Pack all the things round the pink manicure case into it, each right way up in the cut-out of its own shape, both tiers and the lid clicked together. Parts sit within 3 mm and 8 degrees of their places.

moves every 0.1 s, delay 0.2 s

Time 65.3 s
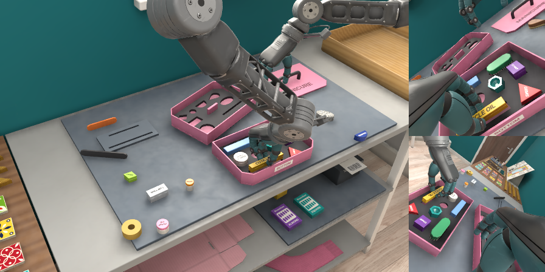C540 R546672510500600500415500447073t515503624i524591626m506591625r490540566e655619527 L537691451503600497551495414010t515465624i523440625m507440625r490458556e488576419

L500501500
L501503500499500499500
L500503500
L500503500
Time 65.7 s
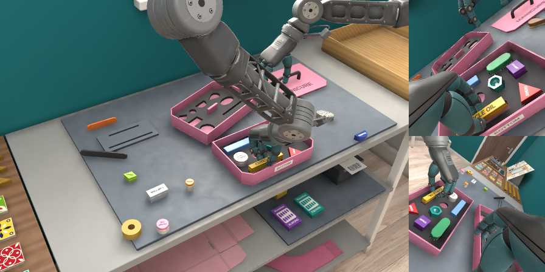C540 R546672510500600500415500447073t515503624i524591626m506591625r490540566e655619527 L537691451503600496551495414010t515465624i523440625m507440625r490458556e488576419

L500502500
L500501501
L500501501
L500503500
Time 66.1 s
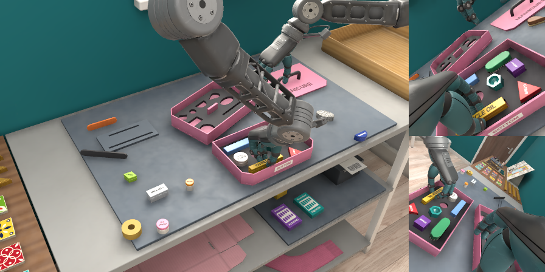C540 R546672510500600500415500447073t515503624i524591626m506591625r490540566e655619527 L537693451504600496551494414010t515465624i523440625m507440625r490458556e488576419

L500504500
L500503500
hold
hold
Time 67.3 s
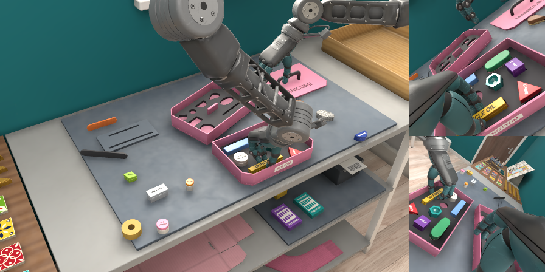C540 R546672510500600500415500447073t515503624i524591626m506591625r490540566e655619527 L537694451504600496551494414013t515467624i523440625m506438625r490458556e489577419

Li500495501
L500500499t501504500
L500497499i501495501
L500492500t500505501i501496501
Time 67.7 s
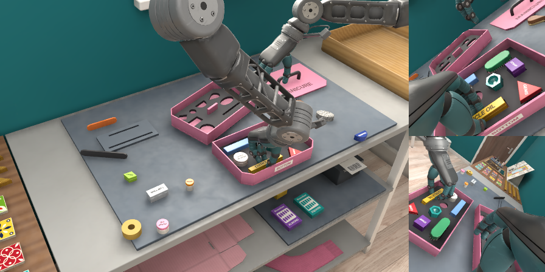C540 R546672510500600500415500447073t515503624i524591626m506591625r490540566e655619527 L537694451504600496551494414014t515467624i523439625m506438625r490458556e489577419

L500486500i500499500
L499483500t500501500i500501499r500500502
L499484501t500499500m500499500r500501505
L500490500i500501500r500502507
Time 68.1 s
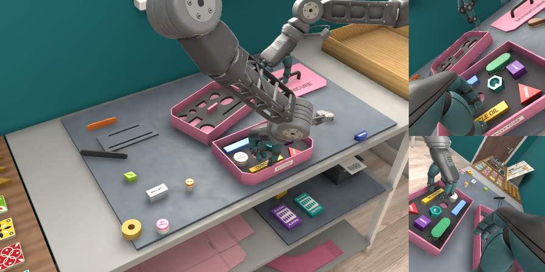C540 R546672510500600500415500447073t515503624i524591626m506591625r490540566e655619527 L537690451504600495551494414021t516471624i524434626m506437625r490458556e487575419

Lr500502506
Lt499500500r500501505
L500500501r500500503
L498499499500501500500t499507500i500494500m500493501
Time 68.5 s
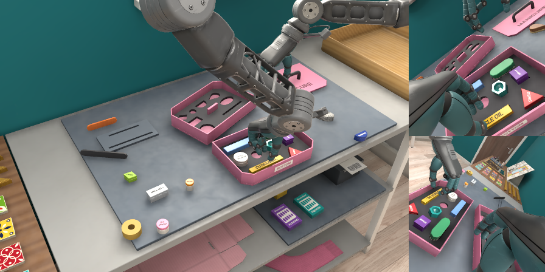C540 R546672510500600500415500447073t515503624i524591626m506591625r490540566e655619527 L536686451504600495551494414020t516470624i524435625m506436625r490460562e485573420

L490495493500505500500t500511500i500489500m500488501
L479490484500511501500r500500501
L466490474501518501500
L459494467501522500500
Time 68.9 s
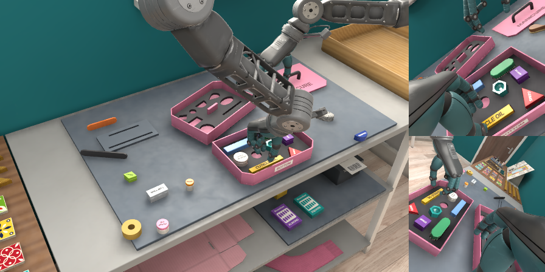C540 R547672510500600500415500447073t515503624i524591626m506591625r490540566e655619527 L535685450504600495549494413031t515476624i524430625m506430626r490460565e484571420

L455497465501525500500
L455498465501526500500
L456498465501527500500
L457498466501527500500
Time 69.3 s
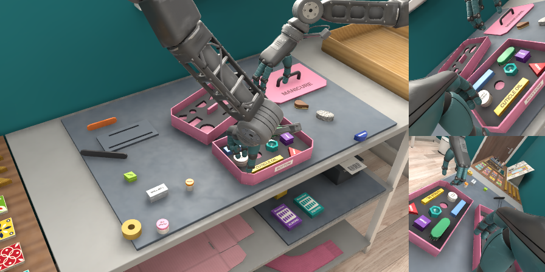C540 R546672510500600500415500447073t515503624i524591626m506591625r490540566e655619527 L520682438502600496522496403042t515481624i524425625m506424626r490460566e472561426

L457498466501527500500
L457498466501527500500
L456498466501527500500
L455499465501527500500
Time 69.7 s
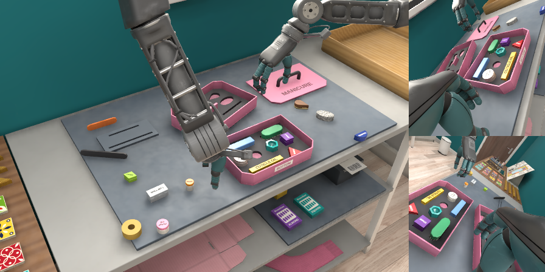C540 R546672510500600500415500447073t515503624i524591626m506591625r490540566e655619527 L502681424500600497484497401042t515481624i524425625m506424626r490460566e466555431

L455500465501526499500
L458501466500524499500
L466505472500519500500
L476508480500513500500
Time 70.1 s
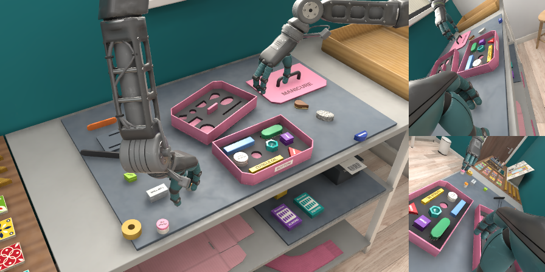C540 R546672510500600500415500447073t515503624i524591626m506591625r490540566e655619527 L483681410500600499448499415042t515481624i524425625m506424626r490460566e466555432

L488507490
L496503497499502500500
hold
hold
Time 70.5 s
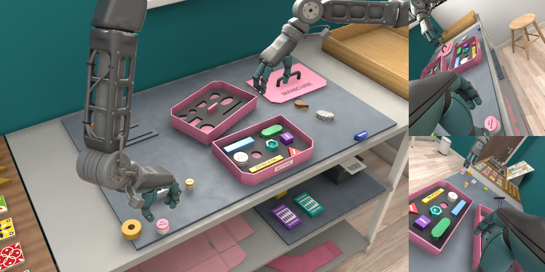C540 R546672510500600500415500447073t515503624i524591626m506591625r490540566e655619527 L472683401500600500432500427042t515481624i524425625m506424626r490460566e469561430

L500507500
L501515499
L502521499501500501500e510524499
L502522499e510526502
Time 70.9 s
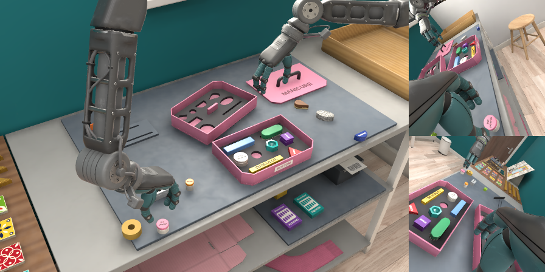C540 R546672510500600500415500447073t515503624i524591626m506591625r490540566e655619527 L472684401500600499432499427042t515481624i524425625m506424626r490460566e469562430

L500520500
L501514500
L500507499
hold
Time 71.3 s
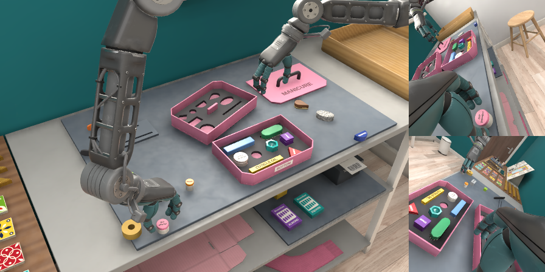C540 R546672510500600500415500447073t515503624i524591626m506591625r490540566e655619527 L472693401500600500432500427042t515481624i524425625m506424626r490460566e474572430

L499500500
hold
Lt500494500i500506500m500507499
Lt500488500i500512500m500513499
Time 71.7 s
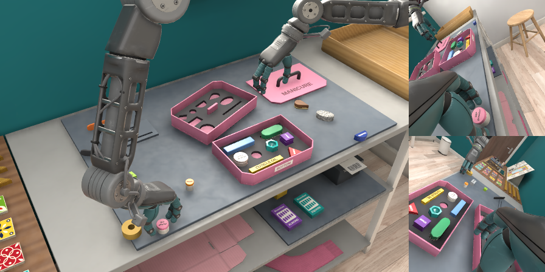C540 R546672510500600500415500447073t515503624i524591626m506591625r490540566e655619527 L472694400499600500432499427042t515481624i524425625m506424626r490460566e475574430

Lt500488500i500512500m500512500
Lt500496500i500502500m500501500r500500499
Lt501493498i500502499m500502499r500500497
Lt501488496i499504498m500504497
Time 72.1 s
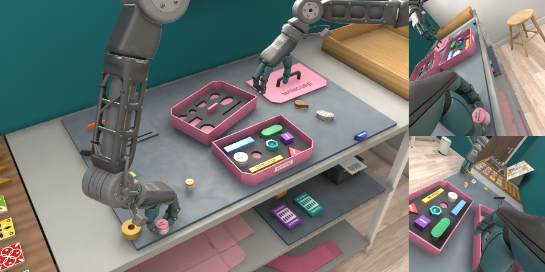C540 R546672510500600500415500447073t515503624i524591626m506591625r490540566e655619527 L473694400499600500432499427023t515473625i524435626m506435626r490460566e475574430

Li499506498m500506498r500500497
Li499507499m499507498r500500497e498502504
L500499500i499507498
L500496500r500500497
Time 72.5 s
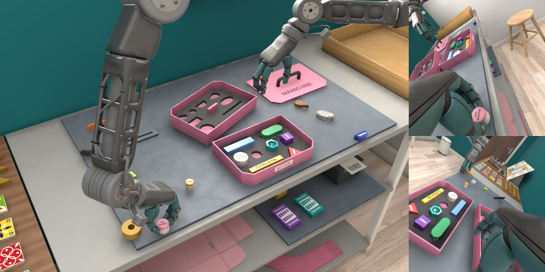C540 R546672510500600500415500447073t515503624i524591626m506591625r490540566e655619527 L473694400499600500432499427021t515470623i524434625m507434625r490460563e475574430

L500493500i499506498r500499497
L500491500
L500491500e492492504
L500494500t501488497m500505498r500499498
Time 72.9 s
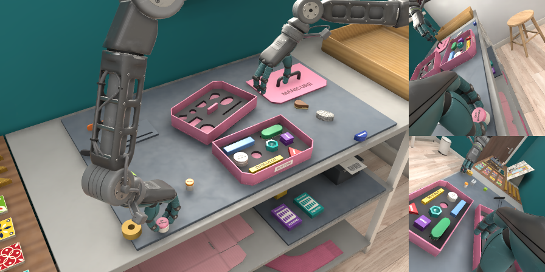C540 R546672510500600500415500447073t515503624i524591626m506591625r490540566e655618527 L473692400499600500432499427021t515471624i523435625m506436625r490459559e473573431

hold
hold
Lr500499499
L500498500
L503488502500499500500
